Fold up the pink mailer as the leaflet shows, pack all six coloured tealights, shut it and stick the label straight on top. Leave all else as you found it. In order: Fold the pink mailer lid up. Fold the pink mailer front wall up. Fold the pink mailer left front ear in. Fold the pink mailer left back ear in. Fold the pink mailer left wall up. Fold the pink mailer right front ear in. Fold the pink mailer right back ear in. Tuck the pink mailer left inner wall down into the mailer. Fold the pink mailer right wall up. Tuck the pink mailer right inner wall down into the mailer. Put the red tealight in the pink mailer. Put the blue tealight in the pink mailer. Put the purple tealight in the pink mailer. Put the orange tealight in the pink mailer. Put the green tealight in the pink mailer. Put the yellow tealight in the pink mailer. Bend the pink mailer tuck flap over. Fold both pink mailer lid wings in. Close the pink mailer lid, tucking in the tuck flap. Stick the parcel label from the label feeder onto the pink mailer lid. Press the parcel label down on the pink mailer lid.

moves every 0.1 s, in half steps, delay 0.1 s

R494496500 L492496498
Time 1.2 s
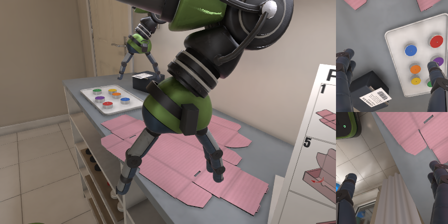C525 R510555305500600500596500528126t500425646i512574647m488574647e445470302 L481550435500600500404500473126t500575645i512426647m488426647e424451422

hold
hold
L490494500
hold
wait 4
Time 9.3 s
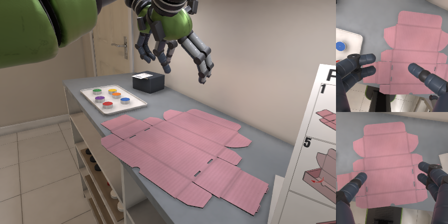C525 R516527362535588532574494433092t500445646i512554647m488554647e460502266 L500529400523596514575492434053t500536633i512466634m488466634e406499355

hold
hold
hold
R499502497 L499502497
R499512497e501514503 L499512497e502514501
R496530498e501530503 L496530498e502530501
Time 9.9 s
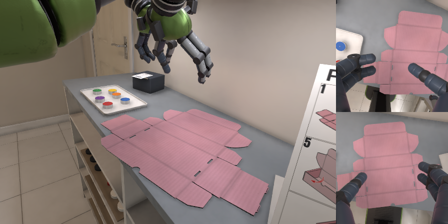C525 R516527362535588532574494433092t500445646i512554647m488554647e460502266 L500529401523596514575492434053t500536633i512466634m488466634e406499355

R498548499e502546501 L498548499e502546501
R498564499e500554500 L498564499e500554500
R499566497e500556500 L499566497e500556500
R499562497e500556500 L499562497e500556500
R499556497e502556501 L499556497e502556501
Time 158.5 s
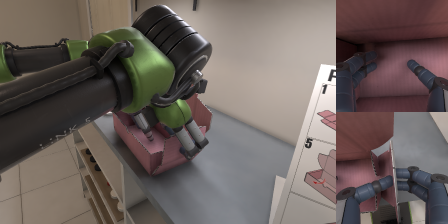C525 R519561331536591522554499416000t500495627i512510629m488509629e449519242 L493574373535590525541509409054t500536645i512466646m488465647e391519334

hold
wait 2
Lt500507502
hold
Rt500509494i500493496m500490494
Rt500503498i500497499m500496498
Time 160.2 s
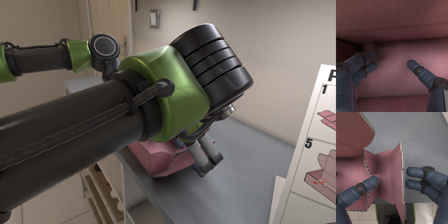C525 R520563329527592529557509419044t500470629i512530631m488530630e450519242 L493574373535590525541509409053t500536645i512466646m488465647e391519334

Lt500506502
hold
R501498498
R504486495
R507472490
R508460486
R511452483
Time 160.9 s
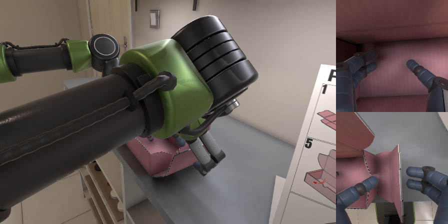C525 R521561328527592529557509419045t500469629i512530631m488531630e450519242 L493574373535590524541509409053t500536646i512466646m488465647e391519334

R513444470
R516438459
R512450464 Lt500506501
hold
hold
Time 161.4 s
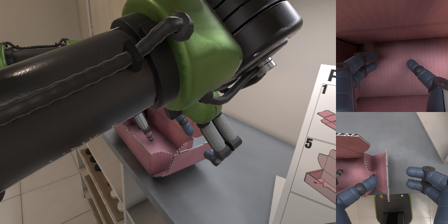C525 R523550322527592529557509419045t500469629i512530631m488531630e450519242 L493574373535590524541509409053t500536646i512466646m488465647e391519334

hold
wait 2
Rt500498503i500502502m500502503
Rt500488511i500511510m500511510
Rt500472516i500526516m500526516
Rt500464513i500532513m500532513
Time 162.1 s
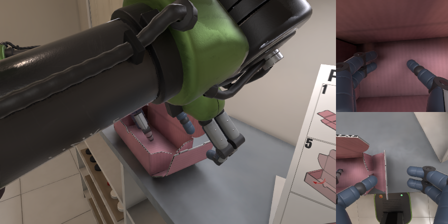C525 R524549321527592529557509419052t500465633i512534634m488534634e450519242 L493574373535590525541509409053t500536645i512466646m488465647e391519334

Rt500470506i500527507m500527507
hold
Rt500493499i500510499m500509499
Ri500505499m500505499
hold
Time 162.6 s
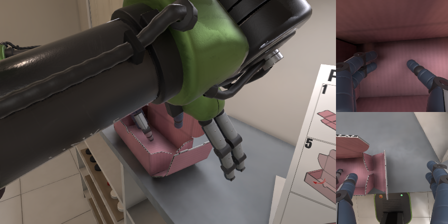C525 R524549321527592529557509419126t500426646i512571648m488571647e450519242 L493574373535590525541509409053t500536645i512466646m488465647e391519334

R504500498500498503500t500509500i500492500m500491500
R508500496505496506500t500513500i500488500m500488500
R513500493507496510500t500512500i500489500m500489500
R516500489510494513500t500511499i500490499m500489499 Lt500505501
R517498488509494514500t500511500i500490500m500489500
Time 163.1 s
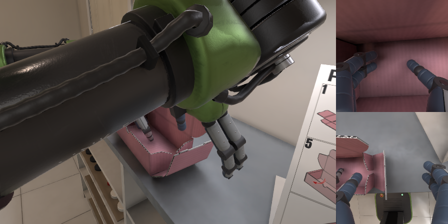C525 R524549321525592531558512420108t500437646i512562647m488562647e451519243 L493574373535590525541509409053t500536645i512466646m488465647e391519334

R517500488511494516500t500512500i500489500m500488500
R517498488511494516500t500513500i500489500m500488500
R517500488511494516500t500512500i500489500m500488500
R517498488510494513500t500512500i500489500m500488500
R515500487510494513500t500511500i500489500m500488500
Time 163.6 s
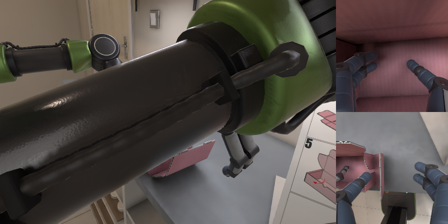C525 R528549318514591539560524423073t500455645i512547647m488545647e455519245 L493574373535590525541509409053t500535645i512466646m488465647e391519334

R517498488510496513500t500505500i500489500m500495500
R515500487511496516500t500505500i500495500m500495500
R515500487511494516500t500501500i500499500m500499500 Lt500506502
R517500488511494516500t500505499i500498499m500496499
R514502491509494512500t500501500m500498500
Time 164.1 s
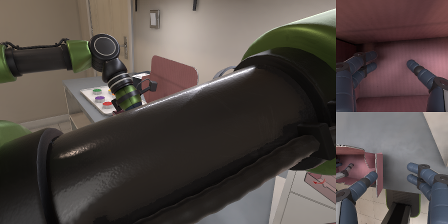C525 R530549316503589546559535428052t500465646i512535647m488534647e460518246 L493574373535590525541509409053t500535645i512466646m488465647e391519334

R510508493507496510500t500505499i500496499m500496499
R505516496t500499500i500499500m500500501
R502524497
R500528500
R499530502
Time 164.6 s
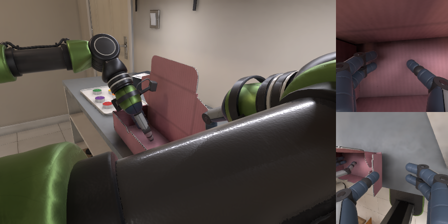C525 R532551314496587550559542431048t500467645i512532646m488532647e464518247 L493574373535590524541509409053t500535646i512466646m488465647e390519334

R499532502
R499532502
R499532502
R499532502
R494526511
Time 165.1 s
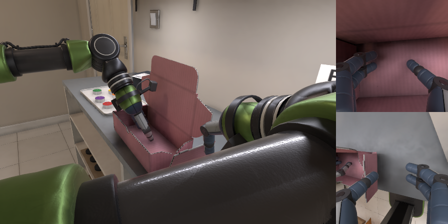C525 R532557315496587550559542431049t500467645i512533646m488533647e463518247 L493574373535590524541509409053t500535646i512466646m488465647e390519334

R485514523503500500500
R478500536505500496500
R473486542509498494500
R472478547513498493500
R471478548516496492500
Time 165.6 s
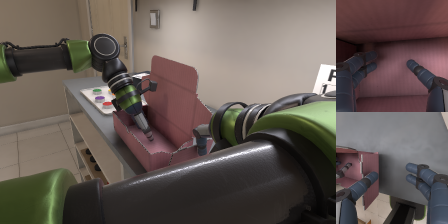C525 R529559319497586552560543432049t500467645i512533646m488533647e462518247 L493574372535590524541509409053t500535646i512466646m488465647e390519334

R470480550519496492500
R470486550519496492500
R470490550519496492500
R470494550519496492500t500500501
R468498551516496492500
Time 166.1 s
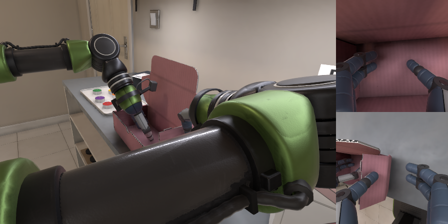C525 R524556329500579561564547439049t500467645i512533646m488533647e458519246 L493574373535590524541509409053t500535646i512466646m488465647e391519334

R468502551516496492500
R470506550514496491500 Lt500507501
R472514547513496493500t500499500
R476522542513496493500
R479530534513498490500
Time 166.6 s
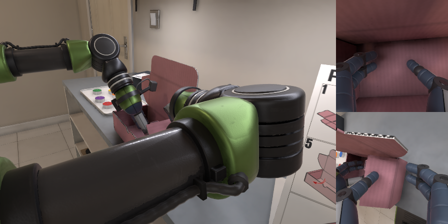C525 R518556339503572569568549446048t500467646i512533646m488533647e455519246 L493574373535590525541509409053t500536646i512466646m488465647e391519334

R483532525513498490500t500499500 Lt500506501
R488532516510498490500
R494524508508498493500t500499500
R496516505
hold
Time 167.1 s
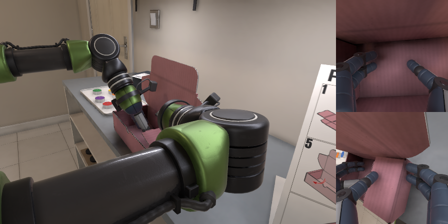C525 R515561344506566575572549451049t500466646i512533646m488533647e454519245 L493574373535590525541509409053t500536645i512466646m488465647e391519334

Rm500499499
hold
hold
R499506502493506492500t500505500
R499510504487514485500m500500501
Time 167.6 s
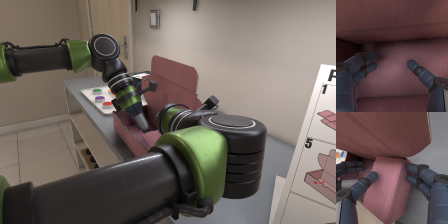C525 R515562344506566575572549452050t500466646i512533646m488533646e454519245 L493574373535590525541509409053t500536645i512466646m488465647e391519334

R501512506480520480500t500505500 Lt500506502
R502510507477522477500t500502499i500499500m500498500
R502510507477524477500t500505499i500496500m500495499
R501510506477524477500t500504499m500496499
R501508506477526477500t500505499i500495500m500496499
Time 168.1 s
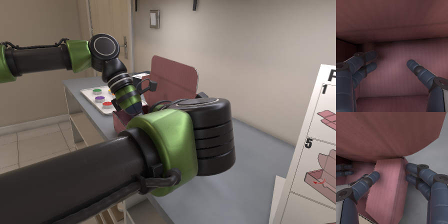C525 R515564345522573565571534438044t500470645i512532646m488531647e450519242 L493574373535590525541509409053t500536646i512466646m488465647e391519334

R501508506479524479500t500505499m500496499
R502504507485518483500i500496500m500496500
Rt500504500
Ri500496499m500497500
Rt500504500i500496499m500496500
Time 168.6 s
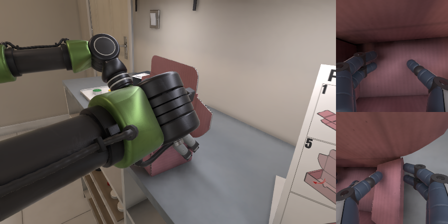C525 R515566345540576551565516425035t500475644i512527646m488527646e447519240 L493574373535590525541509409053t500536646i512466646m488465647e391519334

Rt500505499i500495499m500495499
Rt500503500i500497500m500497500
Rt500501500i500498500
Rm500498500 Lt500506501
R502502501495504496500t500503499i500496499m500496499
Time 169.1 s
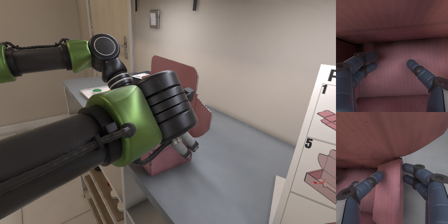C525 R516566345541576551564516425032t500477645i512526646m488526646e447519240 L493574373535590525541509409053t500535646i512466646m488465647e391519334

R502506501489512489500t500507498i500492498m500492498
R503508502482520484500t500509497i500492498m500492498
R504508505479524479500t500507499
R504506505480524480500t500505499i500494499m500493499
Rt500505499i500494499m500493499
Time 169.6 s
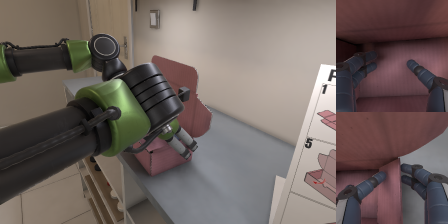C525 R516567345550576541558505419023t500482643i512522645m488522645e447519239 L493574373535590525541509409053t500536645i512466646m488465647e391519334

Ri500493498
Rt500505499i500492499m500492499
Rt500502500i500494499m500495499
Rt500500501i500497500m500497500
Rt500498501i500499500m500498500
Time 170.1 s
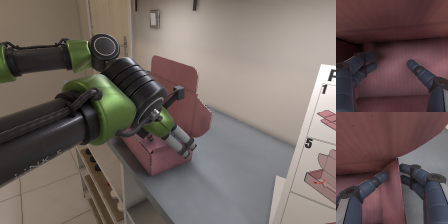C525 R517567345557575533552497415018t500485643i512520646m488520646e448519240 L493574373535590525541509409053t500535645i512466646m488465647e391519334

R502504501500500497500t500501500i500496499m500496499
R505510496499504492500t500505498i500492498m500492498
R506514495501504488500t500507497i500491497m500491497
R509518494506500489500t500508497i500491497m500490497
R508518496510494493500t500507498i500493498m500492498
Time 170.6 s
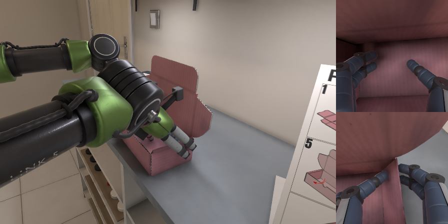C525 R517567345560573532551495414015t500485643i512517645m488517645e447519239 L493574373535590525541509409053t500536645i512466646m488465647e391519334

R508522496511492496500
R508522496510492497500m500494499
R510520497507496498500
Ri500495499
Lt500505501
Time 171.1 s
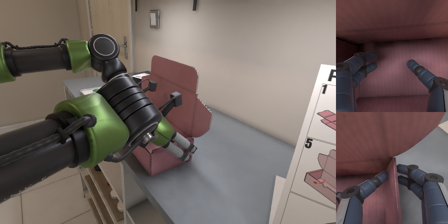C525 R518569344562568539554499416012t500486643i512515644m488515645e446519237 L493574373535590525541509409054t500536645i512466646m488465647e391519334

hold
R506514499499500502500 Lt500504502
hold
R506514499500500500500t500507498i500495499m500494498
R508518499502500497500t500508498 Lt500504501
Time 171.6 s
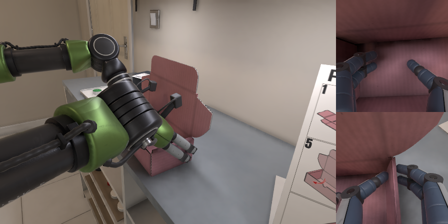C525 R518569344562567540555500416011t500487643i512515645m488515645e446519237 L493574373535590525541509409053t500536646i512466646m488465647e391519334

R508522499506500492500
R511526499507500490500m500494498
R511526499506500489500i500495498 L496514499
R510524497506500489500 L496496499
R507520498504500491500 L491474498502500507500
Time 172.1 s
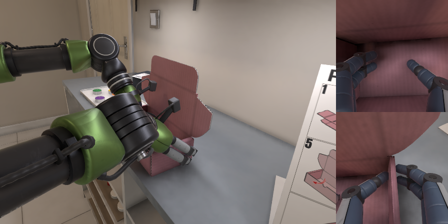C525 R519571344565563543555500416009t500487643i512513644m488513644e445519236 L493574373535590525541509409054t500536646i512466646m488465647e391519334

R505518496503500492500 L480450500498496506500
R501516496504500495500t500508497i500495499m500494498 L469426504495492504500t500499500
R498514496502500497500m500493498 L450414507489484501500t500497499
R498514496 L436408509486480502500t500496499
R498516496i500495499 L426404511482478501500
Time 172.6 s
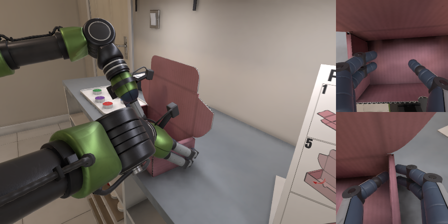C525 R520572344569557545555500416008t500488643i512513644m488513644e445519235 L489565373532592524544508411056t500538646i512466646m488465647e388519333

R498518496t500508498 L436416511484480501500
R498520496 L457444507
R498522496
R498524496t500508497i500493498m500493499 L493492500
R497526498t500508497
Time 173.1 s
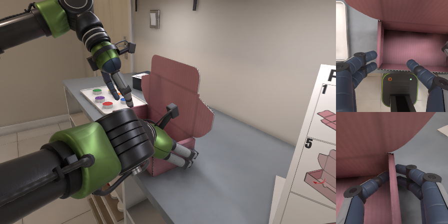C525 R520573344569558544554499416005t500491643i512513645m488513644e445519236 L477550375529594519554500416053t500536646i512466646m488465647e384519331

R497528498
R497530498i500492498m500493498
R497532498t500508497m500492498
R497530498
hold
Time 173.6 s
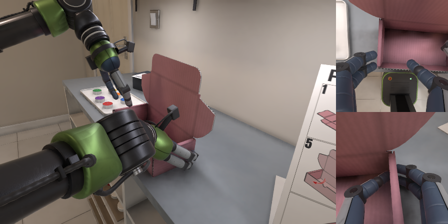C525 R520574344568559543554499416005t500491643i512513645m488512645e445519236 L477550375529594519554500416053t500536646i512466646m488465647e384519331

hold
hold
hold
hold
hold
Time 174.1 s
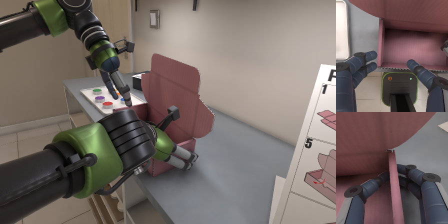C525 R520574344568560543554499416005t500491643i512512645m488512645e445519236 L477550375529594519554500416053t500536646i512466646m488465647e384519331

hold
L506502502
hold
L506502502
hold
hold
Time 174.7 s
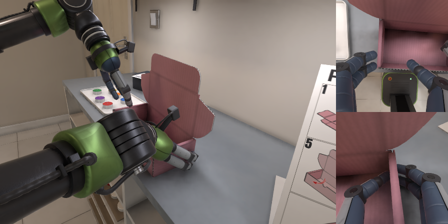C525 R520574344568560542554499416005t500491643i512513645m488512645e445519236 L477550375529594519554500416053t500536646i512466646m488465647e384519331

R498520499t500508497i500493498m500494498
R500516497504498498500t500503499i500497499m500497499
R501510496503498500500t500499500i500501500m500501500
R504504495502496501500t500498500i500502500m500502500
R504498495500498500500t500497500i500503500m500504500 L503500500
R504492495500498500500t500497500i500504500m500505501
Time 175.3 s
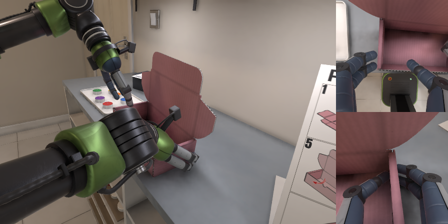C525 R520574344566562542554499416008t500488643i512514645m488512645e445519236 L478550375529594519554500416053t500536646i512466646m488465647e384519331

R504488495500500500500t500489501i500509500m500512501
R502484497500498503500t500489502i500508501m500510501
hold
R500492497t500495501i500503501
R498496499500500500500
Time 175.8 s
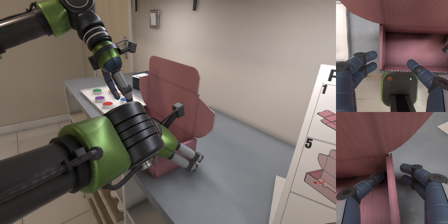C525 R521572343565563543555500416030t500477645i512523646m488524646e445519236 L478550375529594519554500416053t500536646i512466646m488465647e384519331

hold
Ri500501500
hold
R497496498499500502500t500495500i500505500m500505500 Lt500499500
R490480493495496506500t500491500i500509500m500509500 Lt500495499i500503500m500503500
R480462487493492512500 Lt500499500i500500501m500501500
